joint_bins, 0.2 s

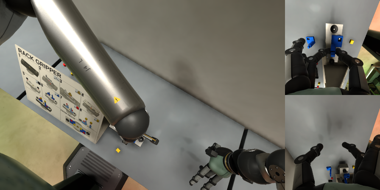R joints 116 76 -125 119 -79 0 -49, 405 -415 1006, -1 0 -100, -100 1 1, 52, tips 0 -35 145, 23 103 129, 0 34 147, -23 103 129. L joints 107 -11 -113 108 -61 5 -153, 345 -108 985, 4 -1 -100, -100 2 -4, 8, tips 0 15 144, 23 -78 145, 0 -11 147, -23 -84 143. Torso joints 829. Base. Camera 274 -121 1582, 37 10 -93, 51 -85 11

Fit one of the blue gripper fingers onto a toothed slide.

128 128 128 128 128 128 128 105 128 128 128 128 128 128 128 128 128 128 128 128 127 125 127 125 127 129 128 0 128 128 128 128 128 128 128 128 128 128 128 128 128 128 128 128
